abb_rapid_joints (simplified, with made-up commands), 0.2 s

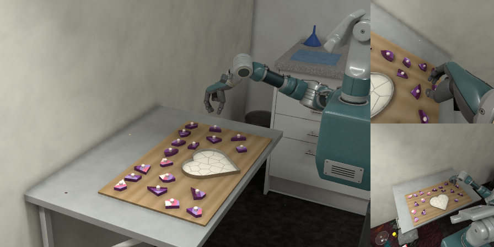R joints 55 56 -40 106 51 -88 42, 558 -279 149, -1 0 -100, 99 -16 -1, 20, tips 15 29 124, 24 64 125, 7 64 125, -10 40 66, -21 39 59. Torso joints 631. Base. Camera -103 1299 849, 41 -82 -41, -89 -45 2
MoveAbsJ [55.0,56.5,-39.6,106.0,50.9,-88.2,42.3], v10, fine, tool0;
g_MoveTo 19.8;
Set_thumb [15.0,29.2,124.4];
Set_index [23.7,64.0,125.3];
Set_middle [6.5,64.0,125.3];
Set_ring [-9.7,40.2,66.0];
Set_little [-20.9,38.9,59.2];
Set_torso [631.4];
Set_base [0.0,0.0,0.0];

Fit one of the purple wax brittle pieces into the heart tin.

MoveAbsJ [53.6,56.8,-39.8,106.1,50.1,-86.9,42.7], v50, fine, tool0;
g_MoveTo 19.7;
Set_thumb [15.2,29.2,124.5];
Set_index [23.8,63.9,125.0];
Set_middle [6.6,64.0,125.5];
Set_ring [-9.8,40.3,65.5];
Set_little [-21.1,38.9,59.1];
Set_base [0.0,0.2,0.0];
